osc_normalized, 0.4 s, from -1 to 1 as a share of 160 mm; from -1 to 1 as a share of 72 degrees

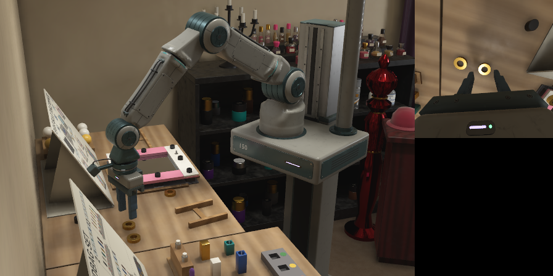R 645 -70 55, 0 0 -100, -11 -99 0, 45. Base. Camera 1373 959 760, -66 -65 -37, -70 71 0

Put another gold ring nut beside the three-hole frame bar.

[-0.018, -0.007, -0.205, 0.000, 0.000, 0.000, 0.17, 0.000, 0.000, 0.000]
